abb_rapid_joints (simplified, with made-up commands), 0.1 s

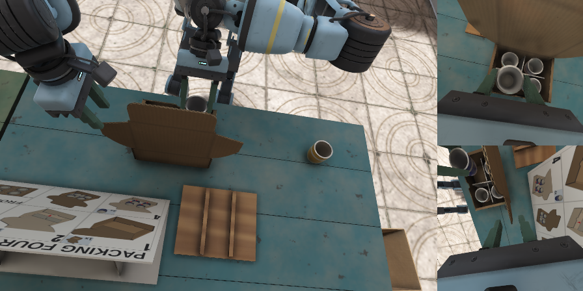R joints 138 8 -70 36 95 -108 -66, 659 -110 232, -4 24 -97, 99 16 0, 36. L joints 144 20 -95 114 72 -93 103, 525 52 146, 59 10 -80, 17 -99 0, 54. Torso joints 293. Base. Camera 879 104 697, -44 4 -90, -23 96 16
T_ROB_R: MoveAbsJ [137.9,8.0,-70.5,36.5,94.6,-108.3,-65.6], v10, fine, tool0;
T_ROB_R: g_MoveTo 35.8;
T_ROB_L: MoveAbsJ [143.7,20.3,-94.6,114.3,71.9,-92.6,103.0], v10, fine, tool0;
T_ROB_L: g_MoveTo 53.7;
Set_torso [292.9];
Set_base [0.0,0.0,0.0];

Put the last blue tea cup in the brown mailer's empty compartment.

T_ROB_R: MoveAbsJ [137.9,8.0,-70.5,36.5,94.5,-108.3,-65.5], v10, fine, tool0;
T_ROB_L: MoveAbsJ [141.0,20.6,-96.4,115.6,68.5,-91.5,104.3], v150, fine, tool0;
T_ROB_L: g_MoveTo 49.2;
Set_base [0.1,-0.2,0.0];
